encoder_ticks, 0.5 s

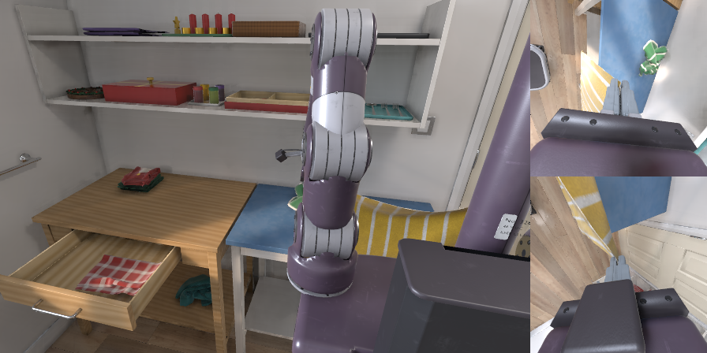R joints 10 -11 18 134 2 6 -102, 396 -248 1153, 53 -9 -84, 85 3 53, 2. L joints 10 -6 12 137 -2 5 -98, 398 247 1149, 52 9 -85, 86 -3 52, 7. Torso joints 801. Base. Camera -404 193 1537, 88 21 -42, 23 -97 1
2164,1926,2256,3573,2067,2117,889,2,2158,1983,2181,3610,2023,2105,936,7,801,0,0,2048

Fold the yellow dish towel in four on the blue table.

2164,1927,2255,3573,2068,2118,888,0,2158,1983,2181,3610,2023,2105,937,7,801,0,0,2048
